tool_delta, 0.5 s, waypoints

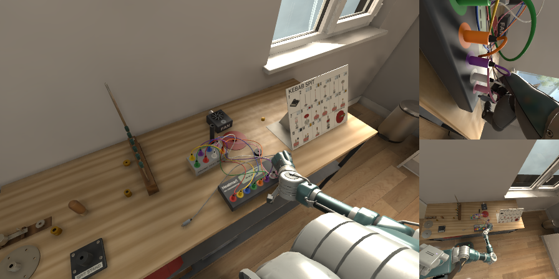R 330 679 452, 70 58 41, -51 0 86, 2, tips 18 34 106, 19 56 108, 7 45 63, -10 43 55, -22 42 50. Base. Camera 740, 0 76 66, 100 0 0

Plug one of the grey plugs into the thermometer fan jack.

R500500500500500500498t501507496i501493496m500500500r500500500l501499501 B500500500
